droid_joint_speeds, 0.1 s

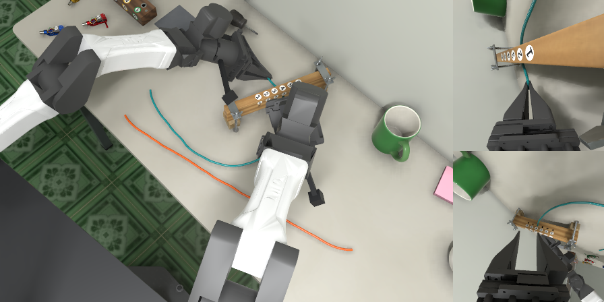R joints 17 29 97 8 86 -32, 574 -152 138, 67 28 -69, -64 68 -35, 34. L joints 16 78 46 3 67 84, 689 9 43, 61 -58 -54, -50 25 -83, 3. Camera 177 -268 941, 31 24 -92, 62 -79 0

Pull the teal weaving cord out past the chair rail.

[0.00, 0.00, 0.00, 0.00, 0.00, 0.00, 0.55, -0.23, -0.17, 0.31, -0.12, 0.04, 0.00, 1.00]
